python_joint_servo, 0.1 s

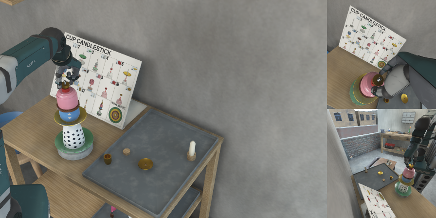R joints -70 2 98 54 28, 199 468 319, -31 -3 -95, 66 72 -23, 22, tips 14 21 124, 15 73 125, 7 43 70. Torso joints 501. Base. Camera 422 -650 1121, 8 76 -64, 100 -9 3
arm.servo_j([-1.223, 0.036, 1.702, 0.950, 0.486])
arm.gripper.move(0.022)
arm.move_thumb(0.014, 0.021, 0.124)
arm.move_index(0.015, 0.073, 0.125)
arm.move_middle(0.007, 0.043, 0.070)
torso.move(0.501)
base.move(0.000, 0.000, 0.000)

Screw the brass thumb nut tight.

arm.servo_j([-1.256, 0.098, 1.608, 1.029, 0.003])
arm.gripper.move(0.023)
arm.move_thumb(0.014, 0.020, 0.124)
arm.move_index(0.015, 0.074, 0.125)
arm.move_middle(0.007, 0.043, 0.073)
base.move(0.000, 0.000, -0.001)
